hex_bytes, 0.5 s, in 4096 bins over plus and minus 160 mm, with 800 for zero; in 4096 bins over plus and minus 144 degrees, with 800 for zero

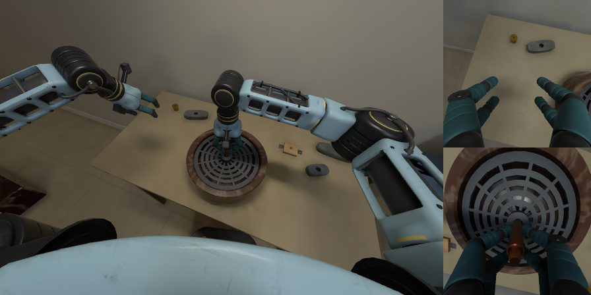R 21 432 295, 2 100 -3, -100 3 8, 9, tips 18 -12 129, 19 12 131, -19 4 130, -19 -5 130. L -270 358 403, 8 88 48, 99 0 -16, 61, tips 19 39 131, 19 -38 131, -19 -39 131, -19 39 131. Base. Head 7 56. Camera 564, 0 83 56, 100 0 0

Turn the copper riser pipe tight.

87072F80D7E7813B3FFFF800800800800800800800800800800800800800800800800800800732800800800800800800800800800800800800800800800800800
